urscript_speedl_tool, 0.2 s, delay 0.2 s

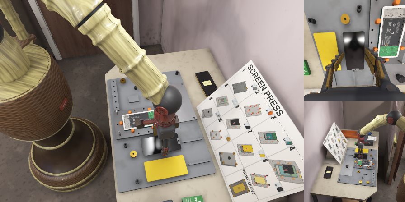R 50 742 331, 0 100 0, -19 0 98, 76. Base. Camera 779, 1 82 58, 100 -2 0

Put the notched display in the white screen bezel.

speedl(in_tool([0.001, -0.001, 0.004, 0.00, 0.00, 0.00]), a=5)
rq_move(107)
set_base([0.000, 0.000, 0.00])
